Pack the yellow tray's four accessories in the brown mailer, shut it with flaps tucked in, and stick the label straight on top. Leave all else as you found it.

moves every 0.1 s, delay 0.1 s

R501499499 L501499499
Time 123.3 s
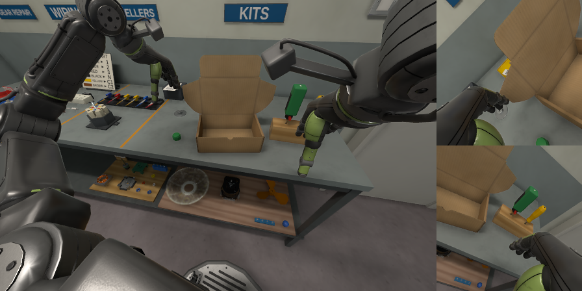C543 R541549302500600500538500592096t515488623i521606624m504606625r487607622l472604602e604509252 L457547366500600500461500408096t515512623i521394624m504394625r487393622l472396602e396545312 E522543

R501497499 L501497499
R500493499e500493500 L500492499e500494500
R500487498e500486501 L500485499e499486499
R500481498e500480501 L501480499e499480499
R501476499e500478500 L501476498e500478500
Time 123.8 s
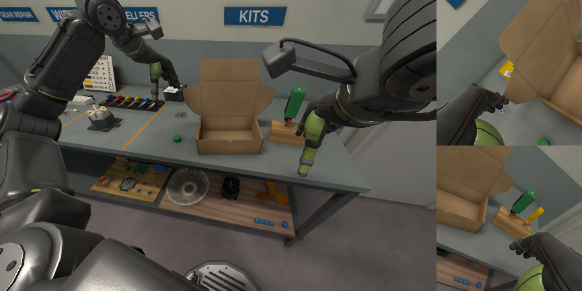C543 R540549302500600500538500592096t515488623i521606624m504606625r487607622l472604602e604509253 L457547366500600500461500408096t515512623i521394624m504394625r487393622l472396602e396544312 E522543

R501471499e499476499 L501471498e502476502
R501474499e499477499 L500473499e501477501
R500478499e500479500 L500477499e500479500
R500479499e500480501 L501479498e500480500
R501478498e500480500 L501479498e500480500
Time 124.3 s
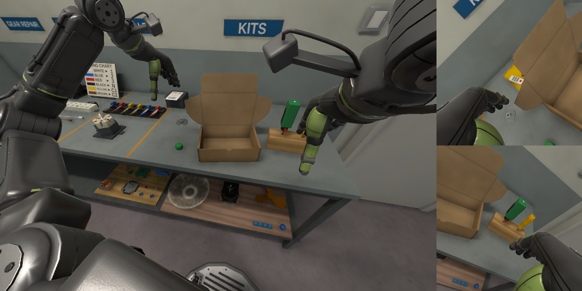C543 R540547302500600500538500592096t515488623i521606624m504606625r487607622l472604602e603509252 L457545366500600500461500408096t515512623i521394624m504394625r487393622l472396602e397544312 E522543

R501479498e500480500 L501479499e500480500
R501479498e500480500 L500478499e500480500
R500479499e500480501 L501478498e500480500
R500479499e500479500 L501479498e500480500
R501480499e500479500 L501479498e499480500
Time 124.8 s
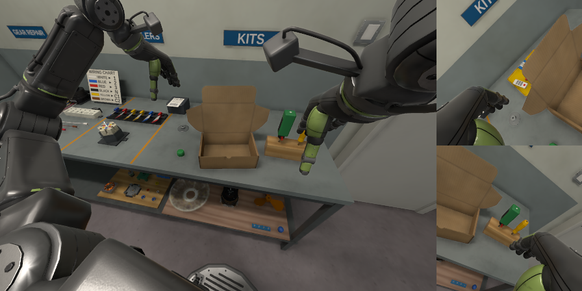C543 R540547302500600500538500592096t515488623i521606624m504606625r487607622l472604602e603509252 L457545366500600500461500408096t515512623i521394624m504394625r487393622l472396602e397544312 E522543

R501479498e500479500 L500478499e499479499
R501479498e500480501 L500479499e499479499
R500482498e500481501 L501482498e498481498
R500489499e501485502 L501488498e498486498
hold
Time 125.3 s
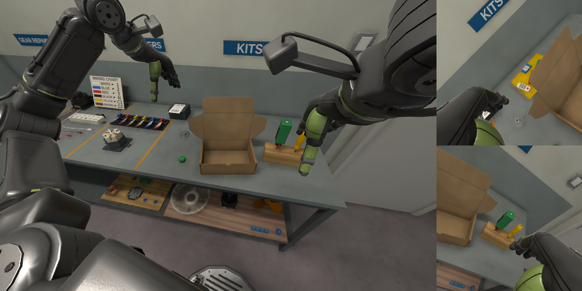C543 R540548301500600500538500592096t515488623i521606624m504606625r487607622l472604602e603510252 L457547366500600500461500408096t515512623i521394624m504394625r487393622l472396602e396545312 E522543

R501499498
R501499498
hold
hold
hold
R500499498500500501500
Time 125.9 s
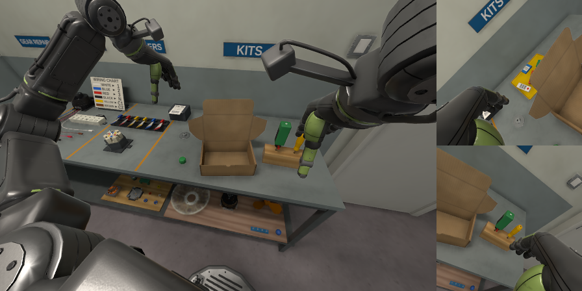C543 R540549301500600500538500592096t515488623i521606624m504606625r487607622l472604602e604509252 L457547366500600500461500408096t515512623i521394624m504394625r487393622l472396602e396545312 E522543

R499501496499500502500
R498503494497500503500
R497505492495499505500e503501497
R495506490493499508500e504501495
R493507488491499510500e505503496
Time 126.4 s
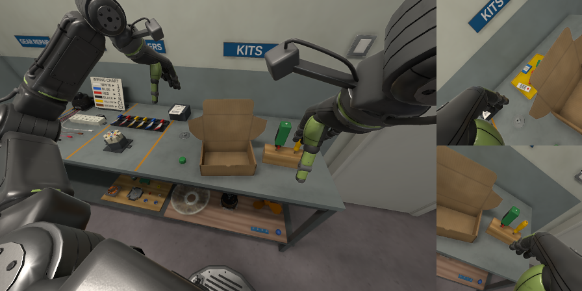C543 R538551298492599493537510592096t515488623i521606624m504606625r487607622l472604602e605510251 L457547366500600500461500408096t515512623i521394624m504394625r487393622l472396602e396545312 E522543

R491508486490500512500e506504496
R489508483489500513500e507504495
R486506480487500515500e507505495
R484504479486501518500e509507494
R483500478485502521500e510507492
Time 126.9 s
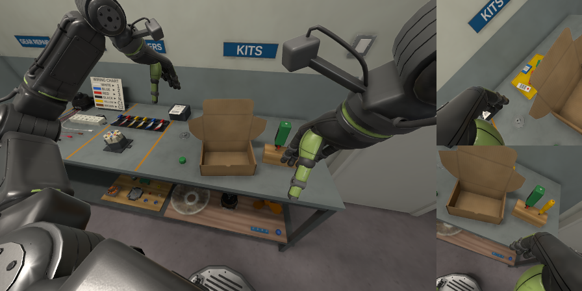C543 R530555289466590472531539587096t515488623i521606624m504606625r487607622l472604602e609513248 L457547366500600500461500408096t515512623i521394624m504394625r487393622l472396602e396545312 E522543

R481496477484503523500e510508491
R480491478483505524500e510508491
R479485479481506526500e510509491
R479477482481508528500e511509489
R481471487480510530500e511510488
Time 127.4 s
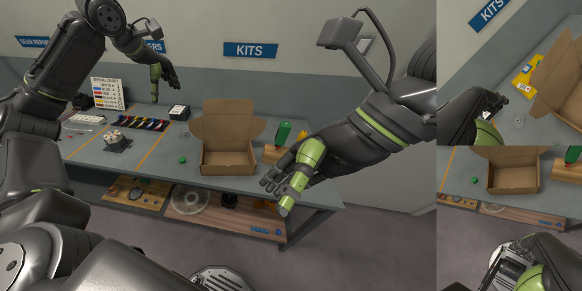C543 R518549278432557454513572568096t515488623i521606624m504606625r487607622l472604602e613516244 L457547366500600500461500408096t515512623i521394624m504394625r487393622l472396602e396545312 E522543

R484465492479512531500e512512488
R489459499478514532500e512512487
R495455506477516533500e511512486
R502453514477518533500e511513485
R510453522476519533500e510512484
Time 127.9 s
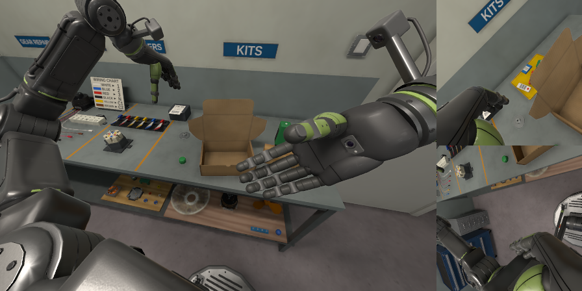C543 R511526278407489466477591535096t515488623i521606624m504606625r487607622l472604602e619522237 L457547366500600500461500408096t515512623i521394624m504394625r487393622l472396602e396545312 E522543

R519456529474520533500e510512484
R529460536473522532500e510513483
R537468540471523531500e509513483
R542477542469523531500e508513484
R543487542465522530500e506511487
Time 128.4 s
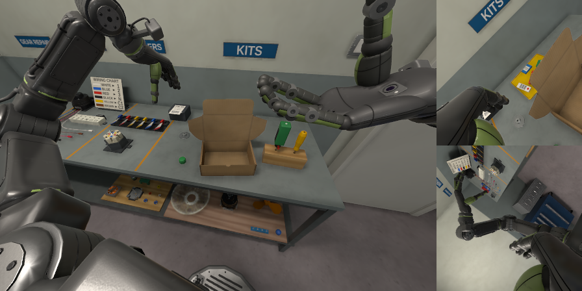C543 R528502302434431530430571509096t515488623i521606624m504606625r487607622l472604602e625529227 L457547366500600500461500408096t515512623i521394624m504394625r487393622l472396602e396545312 E522543

R542499540461521529500e505511489
R544512538459521529500e505511489
R550526536459523528500e505513489
R559539532461525525500e506515486
R568550525463526521500e506518483
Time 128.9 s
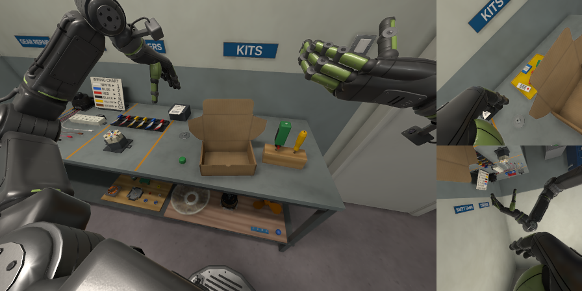C543 R557513326494459591405530507096t515488623i521606624m504606625r487607622l472604602e628536220 L457547366500600500461500408096t515512623i521394624m504394625r487393622l472396602e396545312 E522543

R574558515464526518500e505519481
R573566502464525516500e504518478
R567568489465523514500e503518477
R557568478466519513500e501515478
R546564470467516513500e500512479
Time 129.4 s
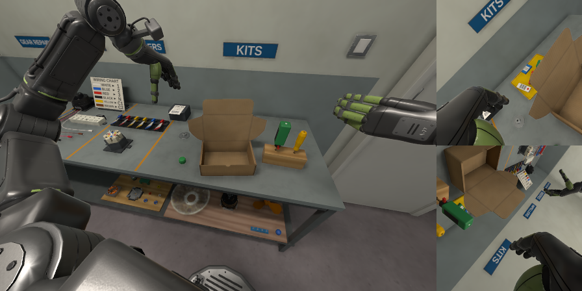C543 R595551326538527589407515535096t515488623i521606624m504606625r487607622l472604602e629546208 L457547366500600500461500408096t515512623i521394624m504394625r487393622l472396602e395545312 E522543

R536558463468514513500e499509481
R528553459470511512500e499510481
R521545457473509511500
R514538457475507511500
R509530459477505510500
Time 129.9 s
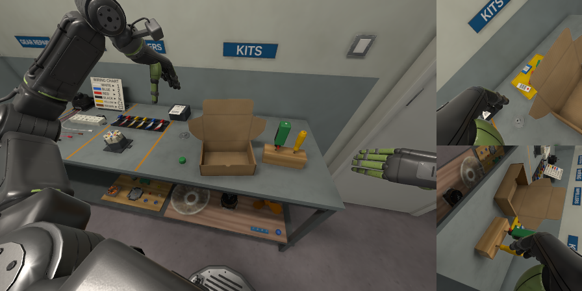C543 R610580303540575553412516544096t515488623i521606624m504606625r487607622l472604602e628550197 L457547366500600500461500408096t515512623i521394624m504394625r487393622l472396602e395545312 E522543

R505524462480504509500
R503519465483503508500
R501514470486502507500
R500510475489502506500
R499507480491501505500
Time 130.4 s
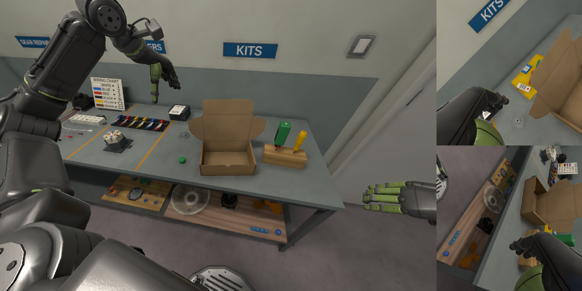C543 R611591285529592526411516543096t515488623i521606624m504606625r487607622l472604602e627551191 L457547366500600500461500408096t515512623i521394624m504394625r487393622l472396602e395545312 E522543

R499504486494501504500
R500501492497501502500
hold
hold
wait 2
R499499499
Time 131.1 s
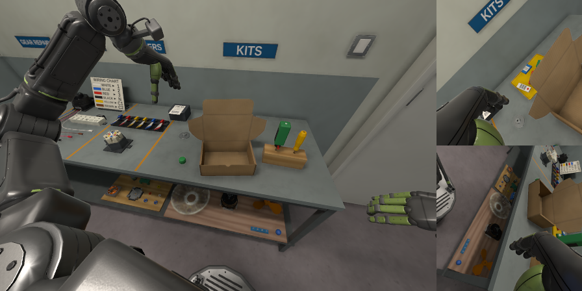C543 R611593281526594520411515543096t515488623i521606624m504606625r487607622l472604602e627551190 L457547366500600500461500408096t515512623i521394624m504394625r487393622l472396602e395545312 E522543

R499498499
hold
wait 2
B501502503
B505508513
B511518528
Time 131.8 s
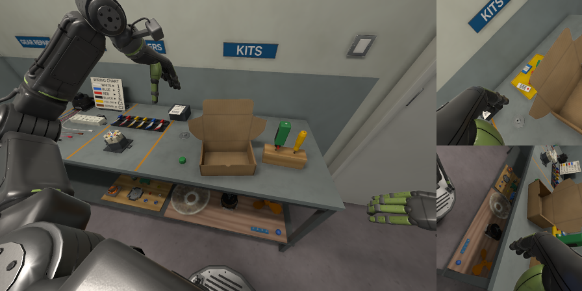C543 R611593281526594520411515543096t515488623i521606624m504606625r487607622l472604602e626551190 L457547366500600500461500408096t515512623i521394624m504394625r487393622l472396602e395545312 E522543

B517529544
B522537556
B525543565
R498499501 B526547569
B526547570
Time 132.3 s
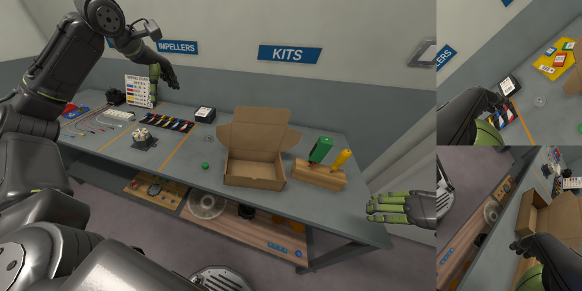C543 R610593281526594520411515543096t515488623i521606624m504606625r487607622l472604602e625551196 L456548367500600499461500408096t515512623i521394624m504394625r487393622l472396602e390545311 E522543

B524545567
R500499496500500500500 B522540562
B519533552
R501499498 B514524538
B508515522
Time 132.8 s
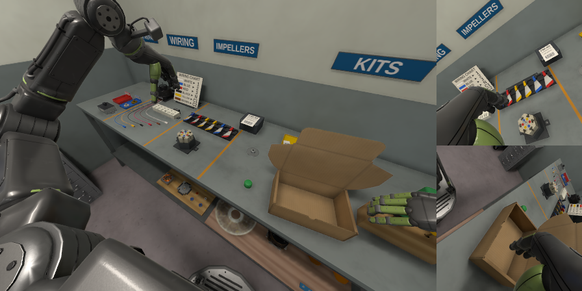C543 R611592280526594519411516543096t515488623i521606624m504606625r487607622l472604602e627551188 L457548366501600499461500408096t515512623i521394624m504394625r487393622l472396602e396545311 E522543

hold
hold
hold
hold
hold
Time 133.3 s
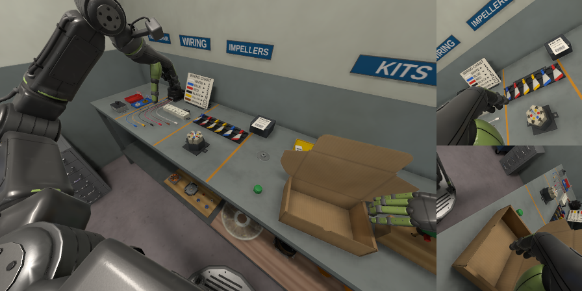C543 R611593280526594520411515543096t515488623i521606624m504606625r487607622l472604602e626551190 L457547366500600500461500408096t515512623i521394624m504394625r487393622l472396602e395545313 E522543

hold
hold
hold
hold
E496500
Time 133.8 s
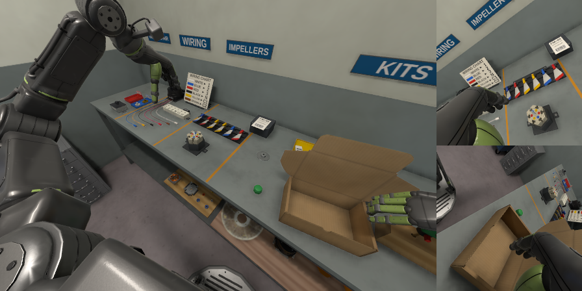C543 R611593280526594520411516543096t515488623i521606624m504606625r487607622l472604602e627551190 L457547366500600500461500408096t515512623i521394624m504394625r487393622l472396602e396545312 E522543

E476502
E445505
E414508
E395510
E396510
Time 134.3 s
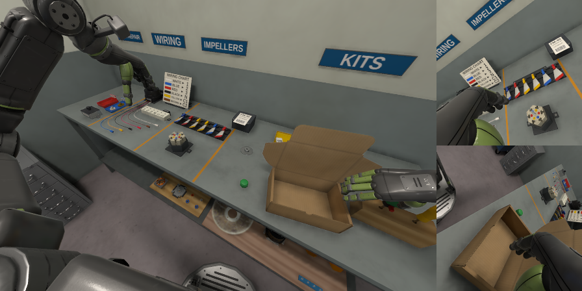C544 R595592306521594525403516521096t515488623i521606624m504606625r487607622l472604602e632551222 L425547353500600500484500401096t515512623i521394624m504394625r487393622l472396602e378544285 E508544

E416508
hold
hold
hold
hold
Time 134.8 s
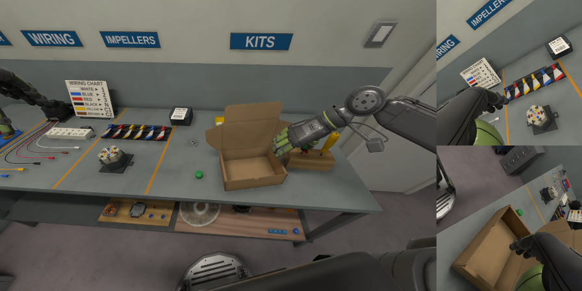C546 R562591335511594531402515486096t515488623i521606624m504606625r487607622l472604602e626550269 L387546321500600500519500402096t515512623i521394624m504394625r487393622l472396602e366544241 E488546

hold
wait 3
Lr500504501
Li501500500m501500500r500524499l501512505
Li502500500m502500500r501558481l504543504
Lr502560455l507563481
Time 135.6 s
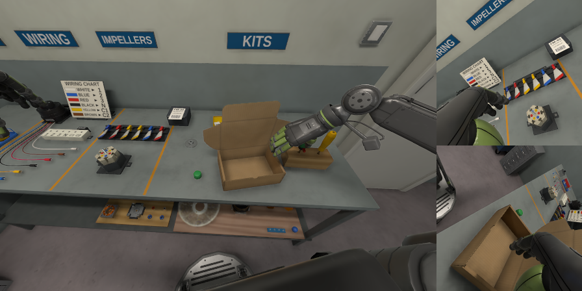C546 R562591336510594531402515486096t515488623i521606624m504606625r487607622l472604602e626550270 L387546320500600500520500402096t515512623i522395624m505394625r487421620l473411608e366544241 E488546

Li502500500r503540449l506551456
Ll503524456
Lr501501487l500502474
Lr500501496l500500494
Lr500499496l500499497
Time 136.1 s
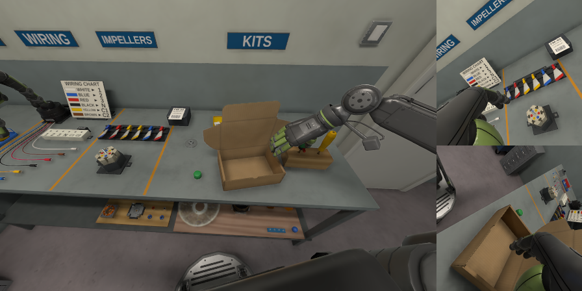C546 R562591336510594531402515486096t515488623i521606624m504606625r487607622l472604602e626550270 L386546320500600500520500402096t515512623i524395624m506394625r490461569l478461562e366544241 E488546

Rr500497501
Ri501500500m501500500r500476499l501488505 Lr500499499l501500498
Ri502500500m502500500r501442481l505457504 Lr500499500l501500499
Rr502439455l507437481
Ri502500500r502461450l505449457
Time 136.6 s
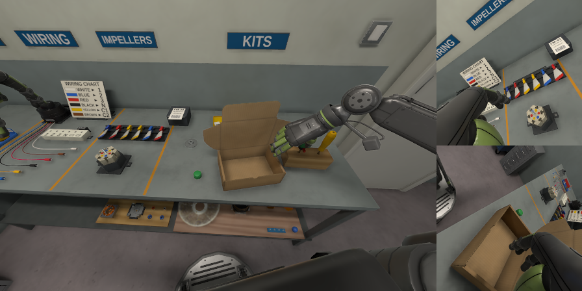C546 R562591336510594531402515486096t515488623i522605624m505606625r488564614l475576609e626550270 L386546320500600500520500402096t515512623i524395624m506394625r490460566l479461560e366544241 E488546

Rr501488466l503476457
Rr501499488
Rl500501491
R500500499t500508501i500489501m500492500r501501495l500501495 L503501499500501500500t500492501i500511501m500508500
R500501501t500512501i500485501m500488500 L512505501501504501500t500488501i500515501m500512500
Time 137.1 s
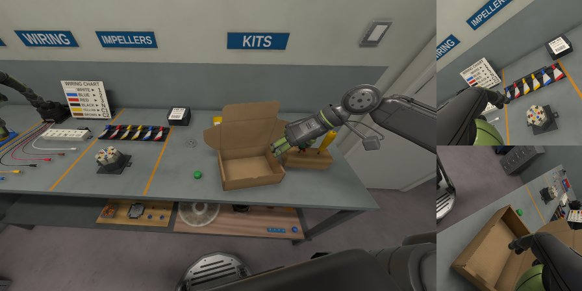C546 R562592336510594531402515486096t515489623i524603625m506605625r490540570l478539561e626550270 L387546320500600500519500402096t515511623i524397625m506395625r490459566l479461560e366544241 E488546

R500503502t500514501i500486500m500488500 L522511503501508501500t500488501i500514500m500512500
R500504502t500512500i500489500m500488500 L534518505501512502500t500488500i500511500m500512500
R500504502t500513500i500488500m500488500 L542522507502516502500t500487500i500512500m500512500
R500504502t500513500i500487500m500488500 L546524507502518502500t500487500i500513500m500512500
R499504502t500513500i500488500m500488500 L547524507502518503500t500488500i500512500m500512500
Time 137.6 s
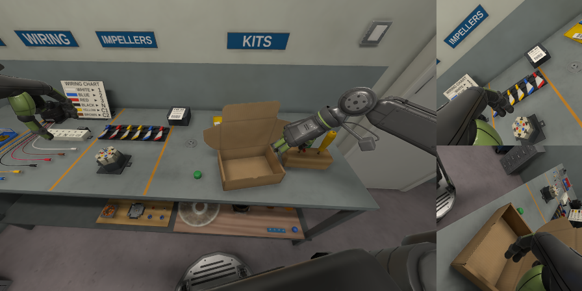C546 R562594337511594531402516486057t515510624i524580625m506585625r491541566l478539559e626550271 L405557324497600503495503400058t515490624i524420625m506416625r490459566l479461560e367547244 E488546

R499505503t500511500i500489500m500488500 L546524506502518503500t500489500i500511500m500512500
R499506504t500509500i500495500m501488500 L546524506502519502500t500490500i500505500m500512500e505507516
R500508504t500503500i500496500m501495500 L545524507502519502500t500492500i500504500m500505500e506507518
R500508505t500503500m500496500 L544524507502518502500t500498500m500504500
R499508505t500499500i500499500m500499500 L544524506502518502500t500501500i500501500m500501500
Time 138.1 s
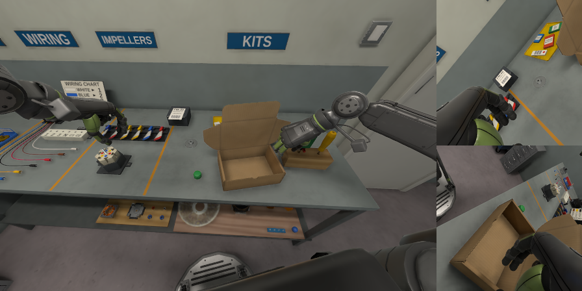C546 R562598340510595531402515486034t515521624i524570625m507571625r491541566l478539559e625551273 L430570328494599508461505408033t515477624i524430625m506429625r490459566l479461560e370552254 E488546

R499508504t500507499i499496499m500495499r500500499 L543523506502518502500t500494499i500504499m500505499r500500499l500500499
R499508504t500501500i500499500m500499500r499500500 L543523506503518503500t500498500i500501500m500501500l500499500
R499507505t500508498i500496499m500496498r499500499l501500499 L543523506503518503500t500492499i499504500m500503499r500500498l500500499
R499507504t500499500i500502500m500501500r500500501l501500500 L543523506502519502500t500501500i500498500m501499500r500500501l500500501
R499507504 L543523506502519502500
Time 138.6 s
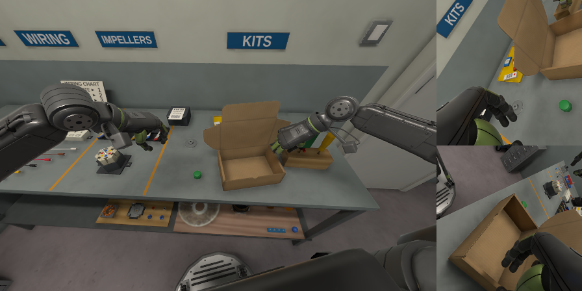C546 R561602343510595531402515486025t515527624i524567625m506567624r490541565l479539559e624551275 L451582331492599514435505425025t515473624i523433625m506432625r490459565l479461559e377557266 E488546

R499507504t500497501l500500501 L543523506502518502500r500500501e521510525
R499507504 L543524506502518502500
R499506504 L544524506502518503500
R499505503 L544524506502518503500
R499504502 L545524507503518502500
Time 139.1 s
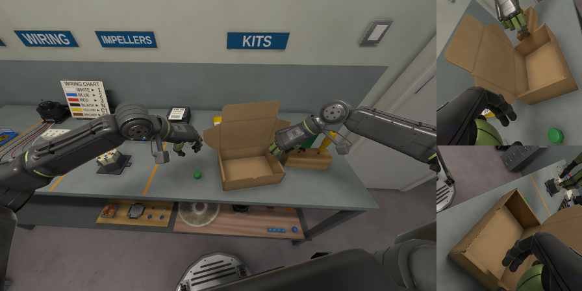C546 R561607346510595531402515486030t515524624i523569625m507569625r490541566l479539560e623552277 L478597335493598520411502455030t515475624i524430625m507431625r490459566l479461560e393565283 E488546

R498503502 L544524506503518502500
R498502501 L542523505502517502500
R499502501 L538521505502515501500
R499502501 L529516504502511501500
R499501501 L519510502501507501500
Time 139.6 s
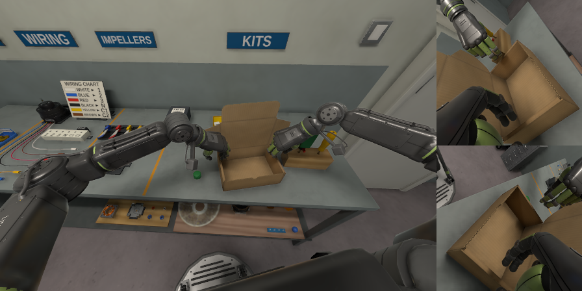C546 R560609347510595531402515486030t515524624i523569625m507569625r490541566l479539560e622553278 L499609339496597525402500482030t515475624i524430625m507431625r490459566l479461560e410571292 E488546

R499500500 L509504500500504500500
hold
hold
hold
hold
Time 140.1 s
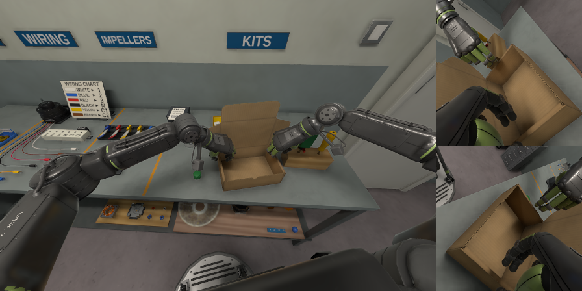C546 R560610347510595531402515486030t515524624i523569625m507569625r490541566l479539560e622553279 L502610339496597525401500486030t515475624i524430625m507431625r490459566l479461560e412572293 E488546

L499498499
hold
L498498498
hold
L499498499
hold
R499501499 L499502499
R499510500 L499511500501500500500
R498517500 L498519501
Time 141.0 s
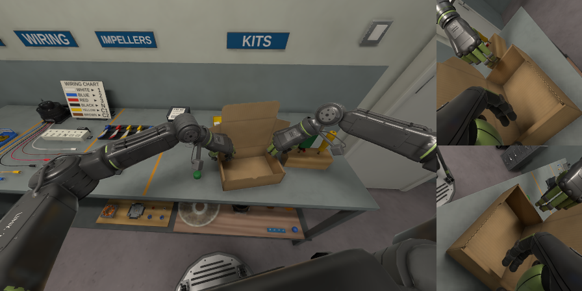C546 R560610347510595531402515486030t515524624i523569625m507569625r490541566l479539560e622553279 L502610339497597525401500486030t515475624i524430625m507431625r490459566l479461560e412572293 E488546

R498520500500499499500 L498521501e501508498
R499520499 L499521500
R499517499 L499518499
R500513499 L499514498
R499506499 L499507498
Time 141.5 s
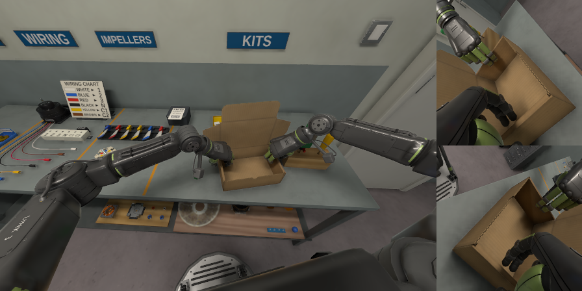C546 R560621348511594531402516485030t515524624i523569625m507569625r490541566l479539560e621555281 L501622340496597526401500486030t515475624i524430625m507431625r490459566l479461560e412577291 E488546

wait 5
R499498499
hold
hold
Rt500503500i500499500m500498500 Lt500498500i500501500m500502500
Rt500505500i500497500m500496500 Lt500496500i500504500m500504500
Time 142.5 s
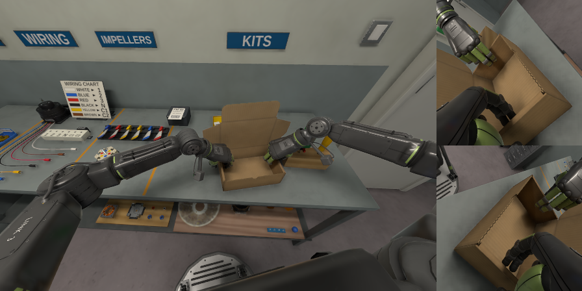C546 R560622348511594531402516485029t515525624i523569625m507569625r490541566l479539560e621555281 L501623340496597526401500486029t515475624i524431625m507432625r490459566l479461560e412578291 E488546

Rt500505500
Rt500504500i500497500m500496500 Lt500496500i500504500m500504500
Rt500504500i500497500m500496500 Lt500497500i500504500m500504500
Rt500504500i500497500m500496500 Lt500497500i500504500m500504500
Rt500504500i500497500m500496500 Lt500497500i500504500m500504500
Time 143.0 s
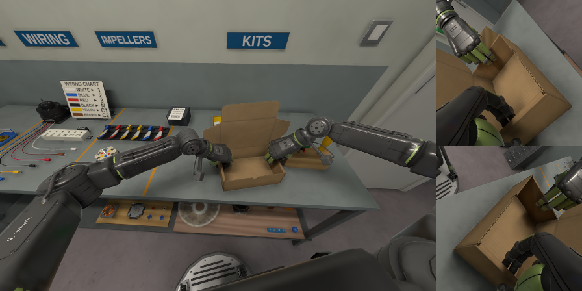C546 R560622348511594531402516485017t515532624i523565625m507562625r490541566l479539560e621555281 L501623340496597526401500486017t515470624i524437625m507438625r490459566l479461560e412578291 E488546

Rt500504500i500497500m500496500 Lt500497500i500504500m500504500
Rt500504500i500497500m500496500 Lt500497500i500504500m500504500
Rt500504500i500496500m500496500 Lt500497500i500504500m500505500
Rt500504500m499500500 Lt500497500i500504500m500502500
Rt500499500i500496500 Lt500497500i500504500m499499500
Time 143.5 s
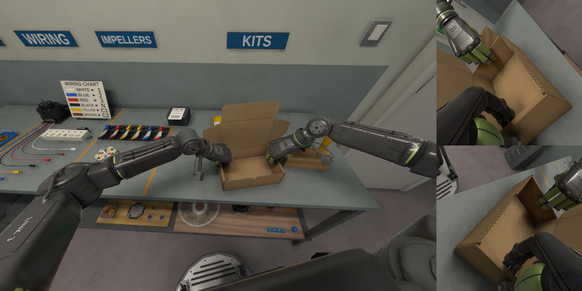C546 R560622348511594531402516485008t515536625i523560625m506559626r490541566l479539560e621555281 L501623340497597526401500486008t515466624i524442625m507443626r490459566l479461560e412578291 E488546

Rt500501499i500501500m500499499 Lt499500500i499500500m499501500
Rt500507497i500498499m500495498r500500499l500500499 Lt500494498i499502499m499505498r500500499l500500499
Rt501514495i499496498m500493497r500500497l501500497 Lt501489496i499505497m500508497r500500497l500500497
Rt501516495i499493498m500491497 Lt502485495i499508497m500508496l501500497
Rr500500497 L499499499r500500497
Rr500500497l501500497 Lr500500497l501499497
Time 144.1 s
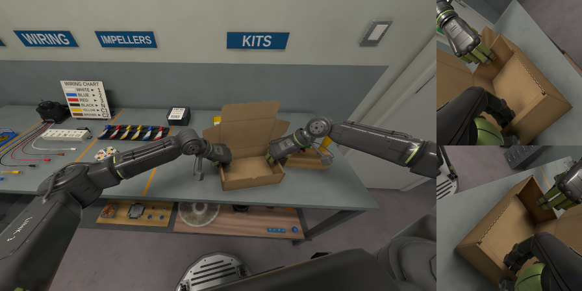C546 R560622348511594531402516485006t515538624i523559625m507558625r490541564l479539557e621555281 L501623340496597526401500486005t515464624i524444625m507444625r490459564l479461557e412578291 E488546

hold
Rr500500497 Lr500500497
Rr499500497l500500498 Lr500500497l500500498
hold
Rm499492496r500501497l500501498 Lr499499497l500500498
hold
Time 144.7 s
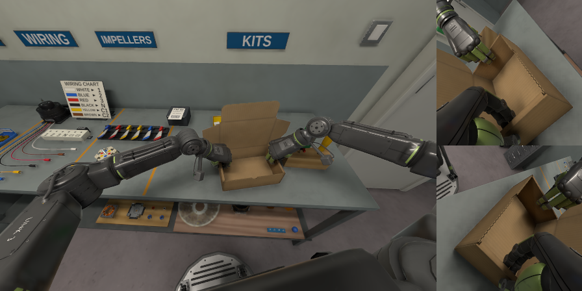C546 R560622348511594531402516485005t515538624i523559625m507558625r490541558l479540553e621555281 L501623340497597526401500486005t515464624i524444625m507444625r490459558l479460553e412578291 E488546

hold
Rr499501498l500501499 Lr500499498l500499499
hold
R499494498 L499494499
R499488498r500502499l500501499 L499488499
R498483499 L498483499
R496480499 L496481498
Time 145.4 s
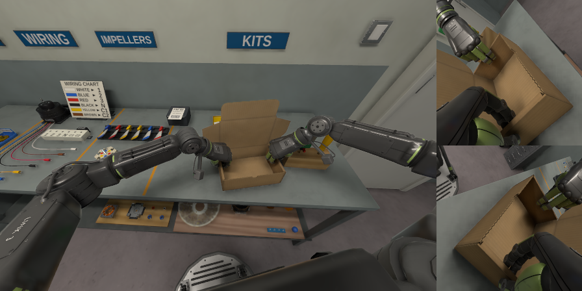C546 R560620348511594531402516485005t515538624i523559625m507558625r490542556l478541551e621555280 L501621340497597526401500486005t515464624i524444625m507444625r490458556l478459552e412577291 E488546

R495481499 L495482498
R495485498 L495484498
R496490498 L496490499
hold
hold
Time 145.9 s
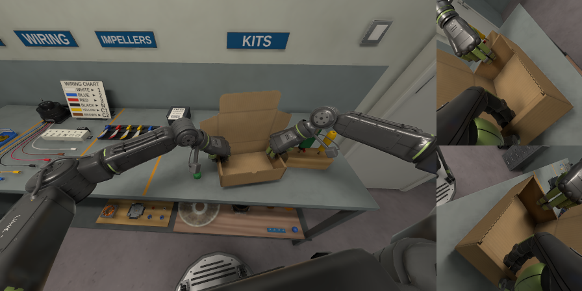C546 R558612347511594531402516485005t515538624i523559625m507558625r490543556l478542551e621554280 L499613340497597526401500486005t515464624i524444625m507444625r490458556l478459552e410573291 E488546

hold
hold
R490498499 L491497498
R481496499 L481496499
R470494500e491498517 L470495500
R462494500501501500500e487496522 L463495500
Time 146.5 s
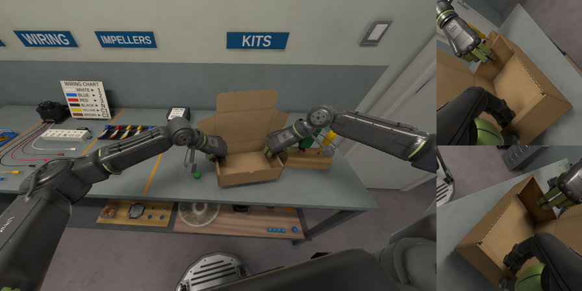C546 R553612348511595531402516485005t515538624i523559625m507558625r490543556l478542551e618554285 L494612340496597526401500486005t515464624i524444625m507444625r490458556l478459552e404572289 E488546

R456494500 L457495500
R454495499 L453495500
R452495499 L451495500500501501500e472495479
R452496499 L452497500e474494479
R452497500 L452497500e476495478
